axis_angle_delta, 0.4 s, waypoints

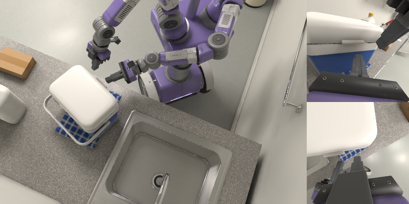R 149 -578 365, 16 -34 -93, -91 -42 0, 0. L 211 -540 318, -1 -97 -25, -100 1 0, 0. Camera 766 -605 1488, -30 17 -94, 37 93 5

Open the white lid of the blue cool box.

right position: 1.2 -2.1 -0.9
left position: 0.1 -0.5 0.1; gripper: 0.0
